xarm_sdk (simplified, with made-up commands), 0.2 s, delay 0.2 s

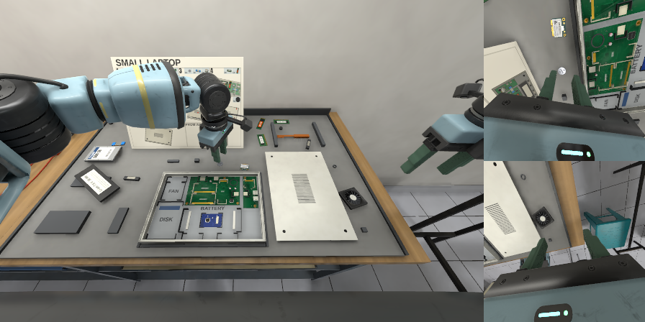R 429 -404 183, 0 -1 -100, -3 -100 1, 70. L 569 71 71, 0 0 -100, -91 42 0, 31. Base. Head 0 50. Camera 202 1 474, 64 0 -77, 0 -100 0
right.set_servo_cartesian([428.8, -403.6, 183.4, 179.6, 0.2, -1.9])
right.set_gripper_position(541)
left.set_servo_cartesian([568.8, 70.5, 71.0, -179.9, 0.2, -114.9])
left.set_gripper_position(236)
base.move(0.0, 0.0, 0.0)
head.move(0.0, 49.9)

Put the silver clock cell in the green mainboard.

right.set_servo_cartesian([428.6, -404.0, 183.2, 179.7, 0.3, -1.9])
left.set_servo_cartesian([574.2, 76.5, 60.7, -179.7, 0.5, -116.7])
